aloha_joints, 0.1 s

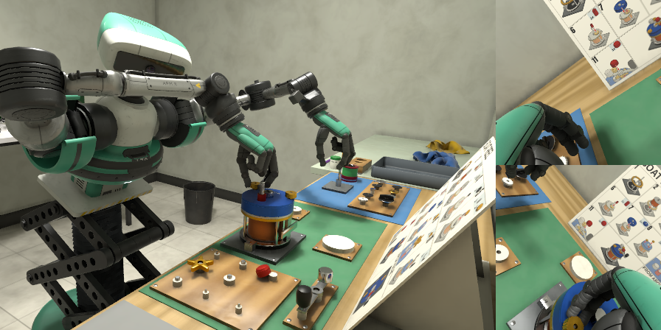R joints 142 36 -101 114 83 -67 61, 546 -11 117, -1 0 -100, 94 35 -1, 14, tips 14 32 124, 23 61 125, 6 61 125, -10 40 59, -21 40 53. L joints 139 58 -101 103 77 -74 53, 636 234 132, 0 0 -100, -100 -9 0, 29, tips 15 -24 124, 24 -69 125, 6 -69 125, -10 -40 66, -22 -40 59. Torso joints 70. Base. Camera 923 -683 356, -49 83 -25, 85 52 5
[2.430, 1.005, -1.762, 1.805, 1.350, -1.299, 0.918, 0.30, 0.015, -0.024, 0.124, 0.024, -0.069, 0.125, 0.006, -0.069, 0.125, -0.010, -0.040, 0.066, -0.022, -0.040, 0.059, 2.478, 0.633, -1.757, 1.982, 1.451, -1.170, 1.069, 0.15, 0.014, 0.032, 0.124, 0.023, 0.061, 0.125, 0.006, 0.061, 0.125, -0.010, 0.040, 0.059, -0.021, 0.040, 0.053, 0.070, 0.000, 0.000, 0.000]

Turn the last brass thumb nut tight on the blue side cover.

[2.429, 1.006, -1.762, 1.805, 1.350, -1.297, 0.917, 0.31, 0.015, -0.024, 0.125, 0.024, -0.069, 0.125, 0.006, -0.069, 0.126, -0.010, -0.040, 0.066, -0.021, -0.039, 0.058, 2.551, 0.473, -1.804, 1.936, 1.425, -1.407, 1.572, 0.00, 0.019, 0.054, 0.116, 0.022, 0.052, 0.122, 0.005, 0.051, 0.121, -0.010, 0.041, 0.057, -0.021, 0.041, 0.051, 0.070, 0.000, 0.000, 0.000]
